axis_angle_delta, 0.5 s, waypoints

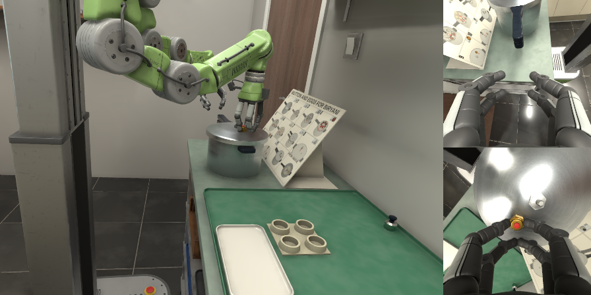R 441 29 166, 0 0 -100, 68 73 0, 18, tips 18 -17 146, 18 17 146, -18 7 143, -18 -5 143. L 403 443 152, 12 -66 -74, -99 -2 -14, 40, tips 18 28 147, 18 -28 147, -18 -28 146, -18 28 146. Base. Camera 163 -843 409, 21 92 -33, 98 -19 10

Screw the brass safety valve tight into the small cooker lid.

right position: -1.3 -0.5 0.1; rotation: 0.00 0.00 -1.00 48.0; gripper: 0.5; thumb: 0.0 0.1 0.0; index: 0.0 -0.2 0.0; middle: 0.0 0.0 0.0; ring: 0.0 0.0 0.0
left position: 0.0 0.0 0.0; gripper: 4.0; index: 0.0 0.0 0.0; middle: 0.0 0.0 0.0; ring: 0.0 0.0 0.0
base: 0.0 0.0 0.0
